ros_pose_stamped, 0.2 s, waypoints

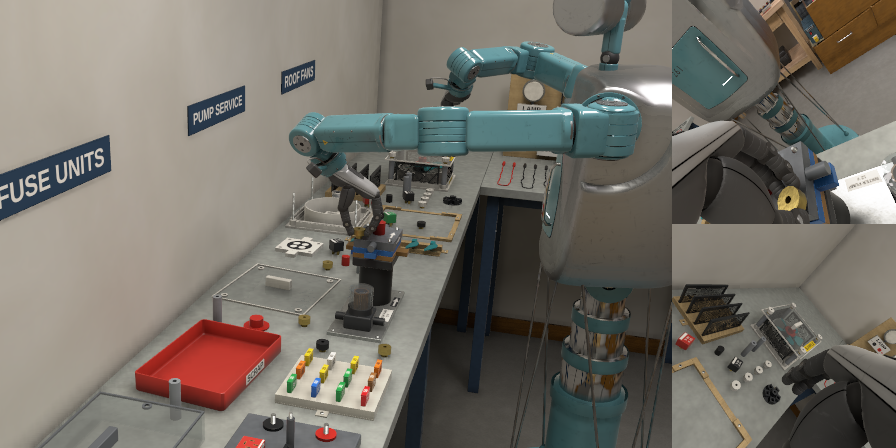R 427 -361 270, 0 0 -100, 26 -97 0, 96, tips 15 -12 123, 24 105 124, 6 106 125. L 516 243 176, 0 0 -100, 92 40 0, 17, tips 15 -31 124, 24 -63 124, 7 -63 125. Base. Camera 166 1733 699, 25 -92 -32, -96 -27 4
right_pose: {position: {x: 0.4274, y: -0.3609, z: 0.2698}, orientation: {x: -0.991, y: -0.132, z: 0.002, w: 0.001}}
right_gripper: {position: 0.0960}
right_thumb: {thumb_x: 0.0151, thumb_y: -0.0120, thumb_z: 0.1231}
right_index: {index_x: 0.0240, index_y: 0.1054, index_z: 0.1243}
right_middle: {middle_x: 0.0062, middle_y: 0.1063, middle_z: 0.1253}
left_pose: {position: {x: 0.5156, y: 0.2434, z: 0.1764}, orientation: {x: -0.549, y: -0.836, z: 0.000, w: 0.000}}
left_gripper: {position: 0.0171}
left_thumb: {thumb_x: 0.0153, thumb_y: -0.0310, thumb_z: 0.1238}
left_index: {index_x: 0.0236, index_y: -0.0629, index_z: 0.1245}
left_middle: {middle_x: 0.0067, middle_y: -0.0633, middle_z: 0.1248}
base: {forward: 0.0000, left: 0.0000, turn_left: 0.000}

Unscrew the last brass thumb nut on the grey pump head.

right_pose: {position: {x: 0.4272, y: -0.3608, z: 0.2699}, orientation: {x: -0.991, y: -0.132, z: 0.002, w: 0.000}}
right_index: {index_x: 0.0241, index_y: 0.1055, index_z: 0.1243}
right_middle: {middle_x: 0.0061, middle_y: 0.1063, middle_z: 0.1253}
left_pose: {position: {x: 0.5149, y: 0.2440, z: 0.1765}, orientation: {x: -0.349, y: -0.937, z: 0.000, w: 0.000}}
left_gripper: {position: 0.0023}
left_thumb: {thumb_x: 0.0164, thumb_y: -0.0419, thumb_z: 0.1207}
left_index: {index_x: 0.0228, index_y: -0.0582, index_z: 0.1232}
left_middle: {middle_x: 0.0064, middle_y: -0.0578, middle_z: 0.1230}
base: {forward: 0.0000, left: -0.0001, turn_left: 0.000}
